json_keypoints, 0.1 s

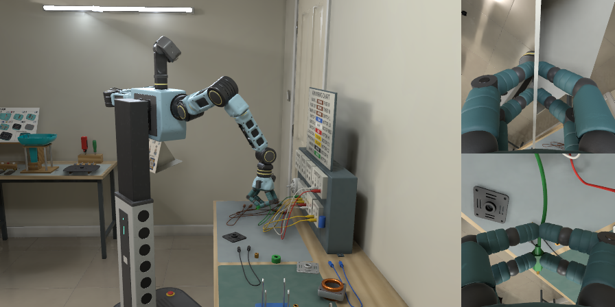R 195 -576 150, -7 -1 -100, 34 -94 -1, 0, tips 19 -5 109, 19 7 109, -19 9 108, -19 -10 108. L 247 519 360, -25 0 -97, 97 0 -25, 0, tips 19 4 129, 19 -9 129, -19 -9 130, -19 3 129. Base. Camera -855 -1774 713, 58 79 -21, 80 -59 1
{"right": {"points": [203.3, -575.0, 269.5, 191.2, -567.0, 150.0, 198.0, -585.8, 149.7], "thumb": [18.6, -5.1, 109.2], "index": [18.6, 7.2, 109.3], "middle": [-18.6, 9.2, 108.3], "ring": [-18.6, -9.8, 108.2]}, "left": {"points": [276.8, 519.0, 476.3, 256.3, 518.6, 357.6, 237.0, 518.7, 362.7], "thumb": [18.7, 4.0, 129.0], "index": [18.6, -8.5, 129.0], "middle": [-18.6, -9.4, 129.6], "ring": [-18.6, 2.7, 129.5]}, "base": [0.0, 0.0, 0.000]}

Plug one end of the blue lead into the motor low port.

{"right": {"points": [188.4, -615.5, 208.9, 176.1, -608.6, 89.4, 183.0, -627.4, 89.2], "thumb": [18.6, 1.0, 104.3], "index": [18.6, -2.7, 101.9], "middle": [-18.6, 1.8, 102.9], "ring": [-18.6, -1.7, 102.4]}, "left": {"points": [276.8, 518.2, 477.3, 256.3, 518.2, 358.6, 236.9, 518.3, 363.6], "thumb": [18.9, -14.0, 118.9], "index": [19.6, 23.5, 105.0], "middle": [-17.6, 28.6, 96.7], "ring": [-18.6, -31.3, 102.4]}}
